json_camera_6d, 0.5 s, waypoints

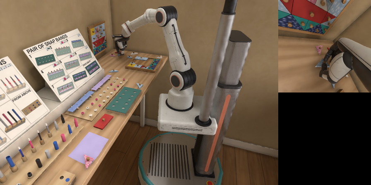R -164 -324 1627, -2 82 58, -45 -52 73, 0, tips 24 50 154, 26 80 156, 9 62 100, -14 58 88, -30 57 80. Base. Camera 640, 0 -84 -54
{"arm": {"position": [-0.164, -0.324, 1.627], "rotation": [-0.895, 0.242, -0.375, -0.446, -0.525, 0.725], "gripper": 0.000, "thumb": [0.024, 0.050, 0.154], "index": [0.026, 0.080, 0.156], "middle": [0.009, 0.062, 0.100], "ring": [-0.014, 0.058, 0.088], "little": [-0.030, 0.057, 0.080]}, "base": [0.000, 0.000, 0.000]}

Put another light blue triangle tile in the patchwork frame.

{"arm": {"position": [-0.082, -0.321, 1.581], "rotation": [-0.977, 0.112, -0.180, -0.212, -0.566, 0.797], "gripper": 0.000, "thumb": [0.024, 0.052, 0.153], "index": [0.026, 0.078, 0.156], "middle": [0.009, 0.062, 0.099], "ring": [-0.015, 0.058, 0.087], "little": [-0.030, 0.057, 0.079]}, "base": [0.000, 0.000, 0.000]}
